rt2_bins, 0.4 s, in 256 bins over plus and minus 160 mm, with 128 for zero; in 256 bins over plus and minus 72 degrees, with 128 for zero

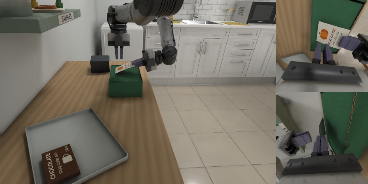R 91 19 123, 92 30 -25, -24 -7 -97, 0. L 156 54 168, 0 0 -100, -96 -29 0, 9. Base. Camera -95 818 402, 18 -87 -47, -98 -22 3

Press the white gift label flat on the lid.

0 127 128 109 127 132 127 255 132 122 101 128 128 128 229 128 128 128
